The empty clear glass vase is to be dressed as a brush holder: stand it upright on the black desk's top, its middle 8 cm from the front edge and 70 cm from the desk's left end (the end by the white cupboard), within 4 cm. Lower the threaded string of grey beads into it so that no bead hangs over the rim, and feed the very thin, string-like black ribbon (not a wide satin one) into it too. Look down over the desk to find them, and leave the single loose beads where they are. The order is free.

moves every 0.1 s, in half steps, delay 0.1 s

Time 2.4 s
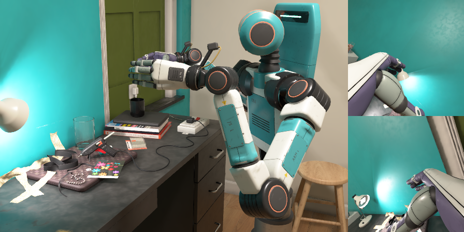C516 R474568675449532420414473544093t515490622i521603619m504605623r487605619l472601598e584612700 L483547526452515587587521544093t515510622i521397619m504395623r487394619l472399598e556622477

hold
Rt500498500i500502499
Rt500491498i500510495m500506497r500503499
Rt499482493i500518489m500513492r500506497l499506496
Rt499478487i500522484m500520487r500519488l499511492
Rt501481485i500518485m500519485r500521485l498517485
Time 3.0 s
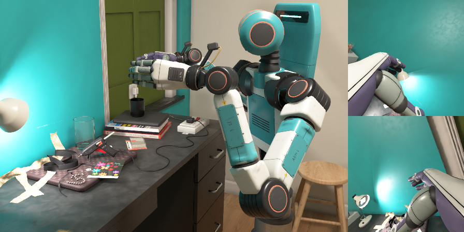C516 R474568675449532420414473544093t514478619i521616613m504613618r487609618l471604597e584612700 L483547526452515587587521544093t515510622i521397619m504395623r487394619l472399598e556622477

Rt499490490i500510490m500512490r500518486l498516484
Rt501496495i500504494m500508492r500508493
Rt500498497r500505494
Rt501499498i500498500m500501499r500501498
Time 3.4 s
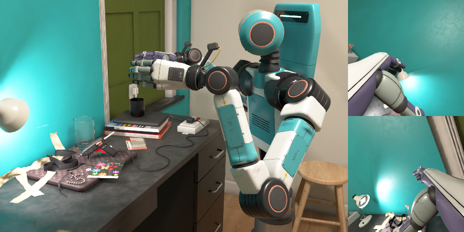C516 R474568675449532420414473544093t514464607i521630600m504630605r487630603l469622580e584612700 L483547526452515587587521544093t515510622i521397619m504395623r487394619l472399598e556622477

R494506497500506498500t500503501i500492507m500494505r500492506l501496505
R483518491498514496500t500507505i500489510m500490509r500488510l502493509
R475530486498522494500t500509508i500489510m500488510r500488510l503491510
R466536483497528490500t500511509i500495504m500493506r500496503l501496504
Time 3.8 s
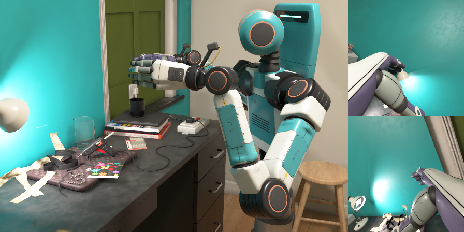C516 R471571674444532424417475550093t515467608i521622607m504624610r487622609l470617585e585611700 L483547526452515587587521544093t515510622i521397619m504395623r487394619l472399598e556622477

R462540479497532490500t500510506i500496503m500496503r500497502l501496503
R460544477497534490500t500507505i500495503m500498502
R458542477497534490500t501509504i500490505m500495502
R458542479497536490500t500496499i500499501m500498501r500499501
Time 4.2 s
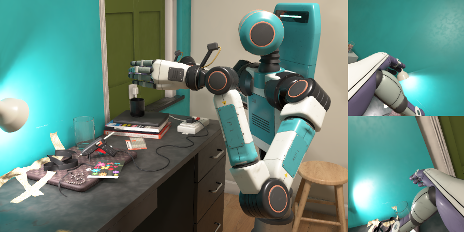C516 R462581669430536438430483569093t515478617i521615612m504618615r487618612l472612590e583610701 L483547526452515587587521544093t515510622i521397619m504395623r487394619l472399598e556622477

R458542479497536490500t500499499i500501500
R458540477497536490500t500507502i500498501m500497501 L502498500
R456542477497534490500t500499499i500502499m500501500l500503498
R456542479497534490500t500499499l500499502
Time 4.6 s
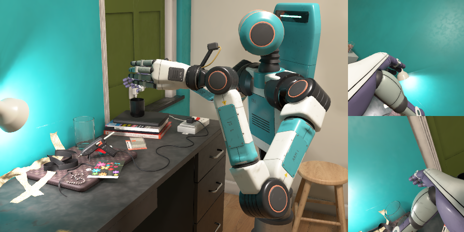C516 R452590665419540457450489586093t515482618i521612614m504615616r487617612l472612590e568615700 L483547526452515587587521544093t515510622i521397619m504395623r487394619l472399598e556622477

R456542477497534490500
R458542475495534490500l500499501e400452506
R460542477495532488500t500499499
R462538483497530490500
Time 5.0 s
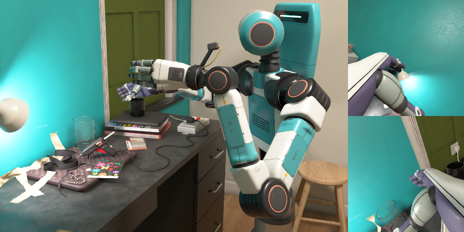C516 R442600661413545478473495596093t515479616i521615612m504617616r487617612l472612591e548610701 L483547526452515586587521544093t515510622i521397619m504395623r487394619l472399598e556622477

R465538487499530490500e419508464
R462540481497530490500e422558432
R458544473495530488500
R456542474497532490500
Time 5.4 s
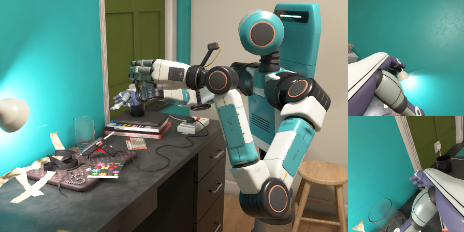C516 R434609658414551498496498600093t515478616i521615612m504617616r487617612l471612590e529610693 L483547526452515586587521544093t515510622i521397619m504395623r487394619l472399598e556622477

R460536475497530490500
R466530479497524492500
R475524486498518494500
R487512493
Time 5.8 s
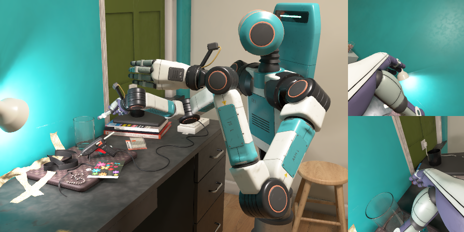C516 R425617654419557515517499599093t515478616i521615612m504617616r487617612l471612590e515620676 L483547525452515586587521544093t515510622i521397619m504395623r487394619l472399598e556622477

R498502498500502500500
hold
hold
R482512503t500502501i500497502m500498502r500498501l500498502
R463526509t500503501i500497501m500499500r500497502l500497502
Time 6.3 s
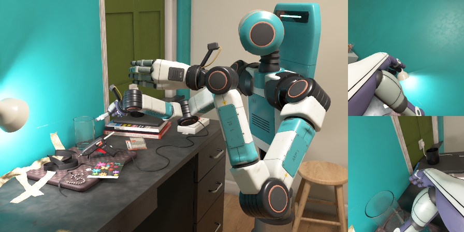C516 R424618653420557516520499598093t515478616i521615612m504617616r487617612l471612590e513621672 L483547525452515587587521544093t515510622i521397619m504395623r487394619l472399598e556622477

R451534510498500500500t500511504i500494503m500497501e489500487
R447536510t500502501i500497502m500497502l500498501
R451534510t500502501i500497502m500496503r500496503l500496503
R457532510t500499500i500497502m500496503r500495503
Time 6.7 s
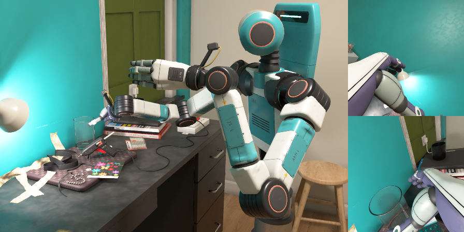C516 R414625656420557516520500598093t515485618i521610615m504614617r488614614l472609592e510621669 L483547526452515587587521544093t515510622i521397619m504395623r487394619l472399598e556622477

R463526509t500501501m500496502l500497503
R468522507t500502501
R474518504t500503501i500499501
R478516504t500510503i500495502m500497501
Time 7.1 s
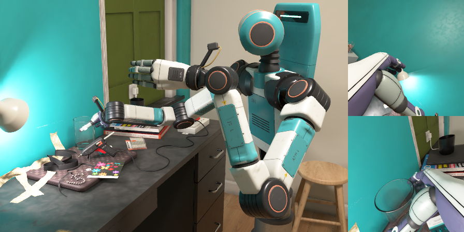C516 R405631658420557516520500598093t515485619i521608617m504610620r488610617l472606596e508622664 L483547526452515587587521544093t515510622i521397619m504395623r487394619l472399598e556622477

R486508503t500500501i501500500m500500501
Rt500503501i500498501m500498501
Rt500496499i500503499m500501500
Rt500499500i500500501m500498501r500499501l500496503
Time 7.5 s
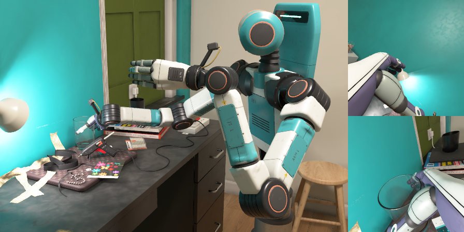C516 R402634658420557516520500598093t515489621i522606618m504608621r488610617l472605596e506622662 L483547526452515587587521544093t515510622i521397619m504395623r487394619l472399598e556622477

R500500500t500502501i500496501m500495501r500495502l500493504
Ri500494502r500495502
Rt500504501i500499500m500496501r500495501
Ri500502499m500497500r500497501l500501500
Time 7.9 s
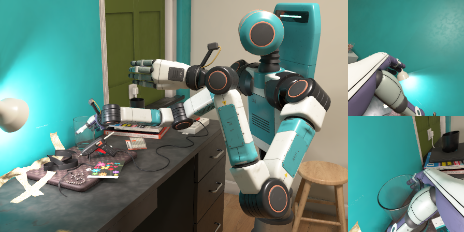C516 R402634658420557516520500598093t515490621i521603619m504604622r488605619l472599600e506622662 L483547526452515587587521544093t515510622i521397619m504395623r487394619l472399598e556622477

Ri500503499m500494500r500494500
Rt500501500m500494500
Rt500504500m500494500r500495500l500499501
Rt500506500m500494500r500495500l500497502
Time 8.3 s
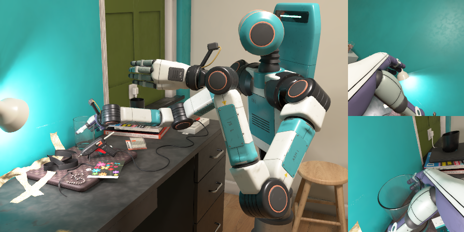C516 R402634658420557516520500598093t515493622i521606618m504598622r488599619l471600599e506622662 L483547526452515587587521544093t515510622i521397619m504395623r487394619l472399598e556622477

Rm500499500r500495500
Rt500505500r500495500l501497502
Rt500506501i500497501m500496501r499500500l501497501
Rt500521501i500490503m500491501
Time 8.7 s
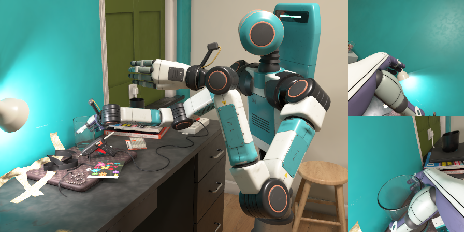C516 R402634658420557516520500598089t515497622i521606618m504597622r488595619l472597601e506622662 L483547525452515587587521544093t515510622i521397619m504395623r487394619l472399598e556622477

Rt501535498i499484504m500487500r500499500
Rt502539496i499483503m500486500r501496501
Ri500486503
Rm501485500
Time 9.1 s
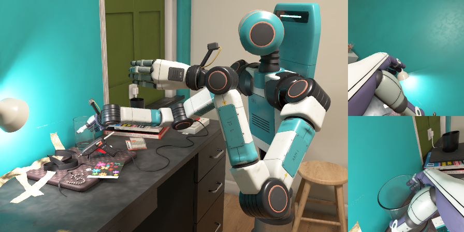C516 R402634658420557516520500598083t516500623i521599620m504596623r487595619l472595602e506622662 L483547526452515587587521544093t515510622i521397619m504395623r487394619l472399598e556622477

Ri500489502r500495501
Rt501537495
R502494500
R506474498
R512448495e493484513
R517418493e489474515
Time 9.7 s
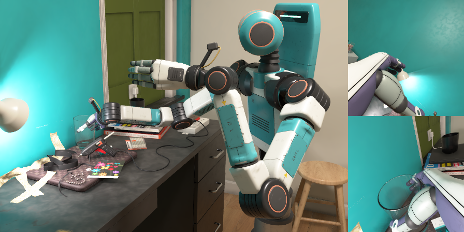C516 R403631658420558516520500598083t515500623i521599620m504596623r487595620l472595602e506622663 L483547526452515587587521544093t515510622i521397619m504395623r487394619l472399598e556622477

R523400488e487472511
R526398478500494500500e487474509
R531410463500488500500e489478507
R533434441500480500500e494488504
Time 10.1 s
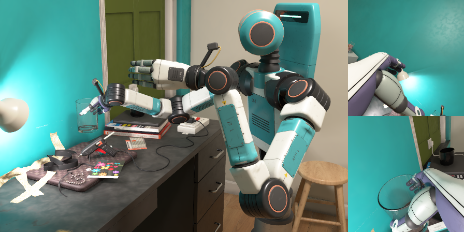C516 R408611654419558513517500599083t515500623i521599620m504596623r487595620l472595602e504616665 L483547526452515587587521544093t515510622i521397619m504395623r487394619l472399598e556622477

R536458423500472500500e500500502
R537482415500466500500e506510500
R535496413500464500500e510514499
R533502411500464500500e510514497
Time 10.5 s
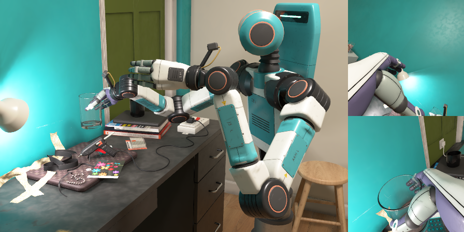C516 R415603636418558496495500600083t515500623i521599620m504596623r487595620l472595602e503615666 L483547526452515587587521544093t515510622i521397619m504395623r487394619l472399598e556622477

R531502411500464500500e508514495
R531504411500462500500e505514494
R533502413500464500500e503514492
R533502413500464500500e501512488
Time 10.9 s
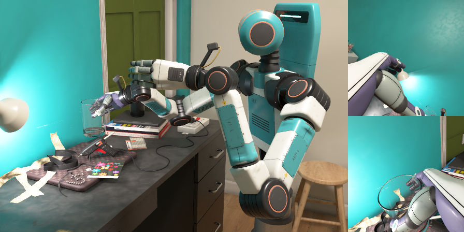C516 R422604616423558473467500595083t515500623i521599620m504596623r487595620l472595602e505618664 L483547526452515587587521544093t515510622i521397619m504395623r487394619l472399598e556622477

R531502411500464500500e501510486
R531502411500464500500e499510484
R531502411498464500500e497510482
R531502411498464500500e496510480
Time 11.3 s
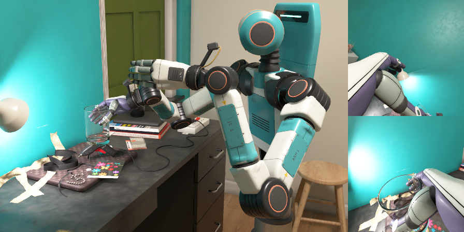C516 R429605595433558454443500582083t515500623i521599620m504596623r487595620l472595602e505621661 L483547526452515587587521544093t515510622i521397619m504395623r487394619l472399598e556622477

R531504411500464500500e496510478
R531512411500464500500e498512478
R531522411500466500500e500514476
R528534421500472500500e504518478
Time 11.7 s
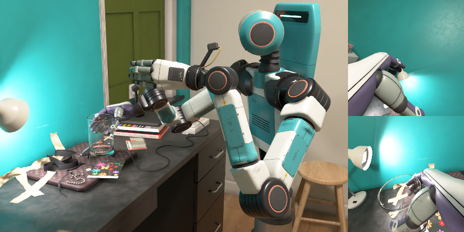C516 R436608575448558437423500564083t515500623i521599620m504596623r487595620l472595602e504623656 L483547526452515587587521544093t515510622i521397619m504395623r487394619l472399598e556622477

R525544434500480500500e510522479
R522558448500488500500e517526483
R519566456498492500500e523530486
R515572465i501490502m500485499r499495501e527532488
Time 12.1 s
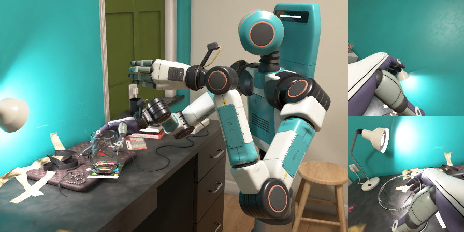C516 R442620560457558431415500553083t515500623i521599620m504596623r487595620l472595602e506628651 L483547525452515587587521544093t515510622i521397619m504395623r487394619l472399598e556622477

R514572469e527530486
R512564475e523524488
R510550481
R507526491
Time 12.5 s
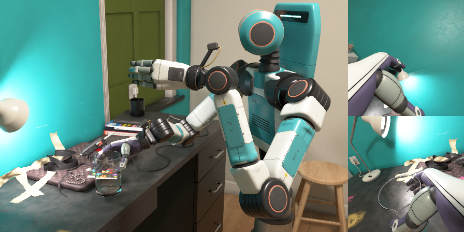C516 R444635554457557430415500552083t515500623i521599620m504596623r486595620l472595602e512634648 L483547525452515587587521544093t515510622i521397619m504395623r487394619l472399598e556622477

hold
hold
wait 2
R500496502
R500494502
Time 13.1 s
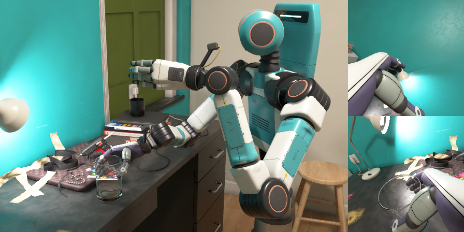C516 R445637553457557430415500552083t515500623i521599620m504596623r486595620l472595602e513636647 L483547525452515587587521544093t515510622i521397619m504395623r487394619l472399598e556622477

hold
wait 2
R500500500
R500504500
R502508502
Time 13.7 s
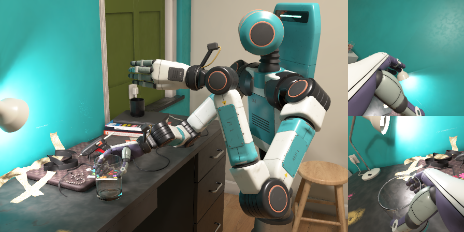C516 R444637553457557430415500552083t515500623i521599620m504596623r486595620l472595602e513636647 L483547525452515587587521544093t515510622i521397619m504395623r487394619l472399598e556622477

R502510502
R502510500
R502508500
R502508500
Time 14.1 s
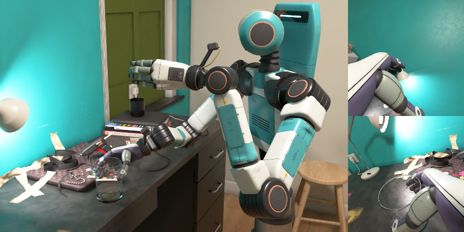C516 R444639553457557430415500552083t515500623i521599619m504596623r486595620l472595602e514637647 L483547526452515587587521544093t515510622i521397619m504395623r487394619l472399598e556622477

R502512500
R500498500
R500496502r501496500
hold
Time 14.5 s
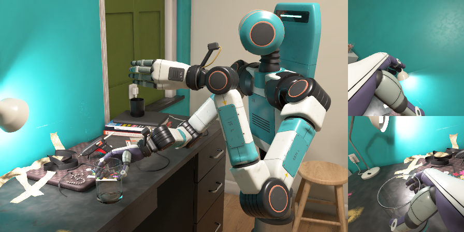C516 R445640553457557430415500552083t517500623i522600619m504596622r486595620l472595602e514637647 L483547525452515587587521544093t515510622i521397619m504395623r487394619l472399598e556622477

hold
hold
Rt499537495m500484500r501494501
Rt499526499i500493502m500489501r500496501l500499501
Rt500508500i500498500m500497500r500499500l500500501
